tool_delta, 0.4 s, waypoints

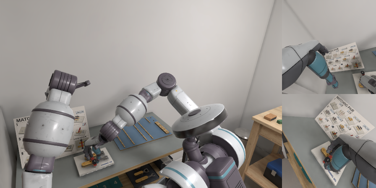R -248 787 857, 0 100 0, -84 0 55, 40, tips 22 28 153, 34 88 155, 9 89 155. L -367 435 792, -11 97 23, 71 24 -67, 119, tips 22 14 152, 30 -130 154, 6 -130 154. Base. Camera 884, 1 40 92, 100 -3 0

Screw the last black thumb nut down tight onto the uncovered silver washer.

R491500407500500502500t500500500i500501500m500501500 L501500500 B500500500
